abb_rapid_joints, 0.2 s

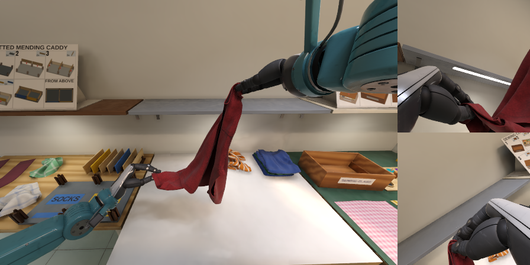R joints 133 46 -81 128 61 -85 154, 493 -104 1319, 63 67 -40, 72 -69 -1, 0, tips 16 38 125, 21 50 126, 5 46 125. L joints 38 62 -54 113 69 19 38, 515 148 1023, 34 -91 -25, -76 -11 -64, 0, tips 16 -41 125, 22 -53 126, 3 -47 125. Torso joints 284. Base. Head 0 28. Camera 169 0 1368, 89 0 -46, 0 -100 0
T_ROB_R: MoveAbsJ [132.9,45.5,-80.8,128.1,60.6,-85.0,153.6], vmax, fine, tool0;
T_ROB_R: g_MoveTo 0.0;
T_ROB_R: Set_thumb [15.6,38.5,125.0];
T_ROB_R: Set_index [21.2,49.9,125.5];
T_ROB_R: Set_middle [5.2,46.4,125.4];
T_ROB_L: MoveAbsJ [37.9,61.9,-54.0,113.5,68.6,18.7,38.4], vmax, fine, tool0;
T_ROB_L: g_MoveTo 0.0;
T_ROB_L: Set_thumb [15.6,-41.2,125.1];
T_ROB_L: Set_index [21.8,-52.7,126.2];
T_ROB_L: Set_middle [3.4,-46.8,125.4];
Set_torso [283.5];
Set_base [0.0,0.0,0.0];
Set_head [0.0,27.5];

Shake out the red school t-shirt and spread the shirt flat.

T_ROB_R: MoveAbsJ [129.9,52.0,-81.1,131.8,58.3,-78.7,151.4], vmax, fine, tool0;
T_ROB_R: g_MoveTo 0.6;
T_ROB_R: Set_thumb [19.5,71.8,109.1];
T_ROB_R: Set_index [18.6,28.1,114.8];
T_ROB_R: Set_middle [4.9,36.4,119.2];
T_ROB_L: MoveAbsJ [41.5,67.3,-53.3,116.6,67.4,13.2,38.9], vmax, fine, tool0;
T_ROB_L: Set_thumb [18.5,-74.3,108.8];
T_ROB_L: Set_index [18.8,-30.0,115.2];
T_ROB_L: Set_middle [4.7,-35.8,119.1];
